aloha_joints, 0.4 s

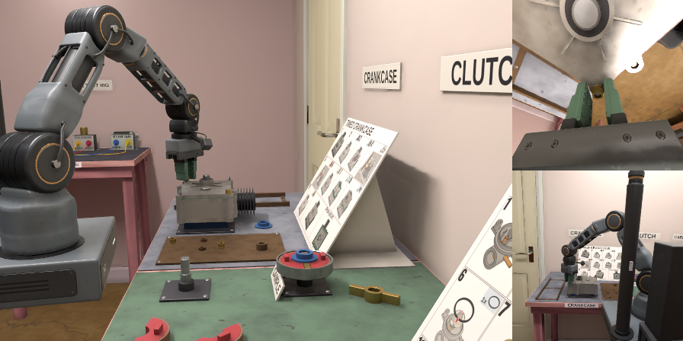R joints -51 29 99 0 53 98, 357 367 109, 0 0 -100, -73 -68 0, 20. Torso joints 507. Base. Camera 315 -974 354, 17 97 -17, 98 -18 -2
[-0.891, 0.503, 1.720, -0.004, 0.917, 1.715, 0.21, 0.507, 0.000, 0.000, 0.000]

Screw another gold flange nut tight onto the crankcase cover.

[-0.891, 0.502, 1.724, -0.002, 0.913, 0.853, 0.21, 0.507, 0.000, 0.000, 0.000]
